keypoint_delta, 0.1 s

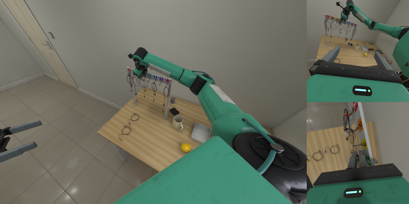R -93 399 687, -10 89 44, 52 -33 79, 8. L -402 316 174, 79 15 59, 61 -18 -77, 110. Base. Head -29 44. Camera 782, 0 69 72, 100 0 0

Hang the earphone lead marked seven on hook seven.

R500500500498501496503498504 L500500500500500500500500500 B500500500
